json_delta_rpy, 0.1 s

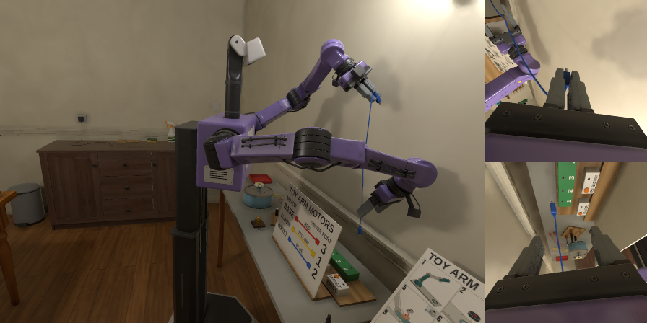R 573 -158 1061, -32 44 -84, -81 -58 0, 75. L 547 -52 1431, 73 -21 -65, 68 32 66, 11. Base. Camera 248 -1018 1442, -13 95 -28, 99 16 6

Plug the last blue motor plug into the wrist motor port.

{"left": {"position": {"x": 0.3, "y": 0.3, "z": 0.0}, "grip": 0.00}}
